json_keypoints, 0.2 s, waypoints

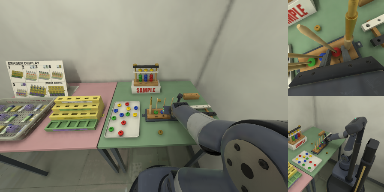R 446 -38 42, 64 -8 -77, -13 -99 -1, 34. Base. Camera 25 151 539, 76 -3 -65, -3 -100 0
{"arm": {"points": [369.3, -28.2, 133.8, 449.3, -11.0, 41.9, 442.1, -64.7, 41.6]}, "base": [0.0, 0.0, 0.000]}

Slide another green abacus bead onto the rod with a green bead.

{"arm": {"points": [350.1, -22.8, 138.8, 429.9, -4.9, 46.9, 423.2, -58.6, 46.6]}, "base": [0.1, -0.1, 0.000]}
